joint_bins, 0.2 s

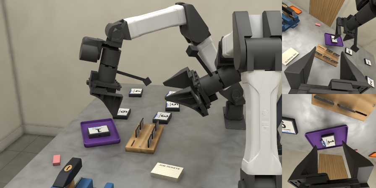R joints 24 33 68 63 89 0, 461 -123 89, 24 12 -96, -41 91 1, 75. L joints 83 20 95 57 152 -84, 275 -47 188, 88 4 -47, 17 -96 23, 75. Camera 189 864 512, 17 -92 -34, -99 -17 -3

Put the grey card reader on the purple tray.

128 120 129 132 128 128 255 128 128 128 128 128 128 255
